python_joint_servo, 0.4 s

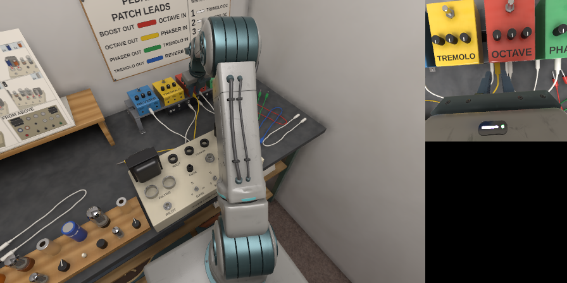R joints 24 37 6 85 7 41 -29, 674 -190 123, 33 3 -95, 8 -100 0, 23. Torso joints 518. Base. Head -30 50. Camera -9 111 666, 56 -32 -76, -50 -87 0
arm.servo_j([0.413, 0.650, 0.098, 1.484, 0.121, 0.711, -0.503])
arm.gripper.move(0.023)
torso.move(0.518)
base.move(0.000, 0.000, 0.000)
head.move(-0.522, 0.866)

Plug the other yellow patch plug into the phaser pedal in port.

arm.servo_j([0.421, 0.516, 0.210, 1.656, 0.126, 0.704, -0.667])
base.move(0.000, 0.000, 0.001)
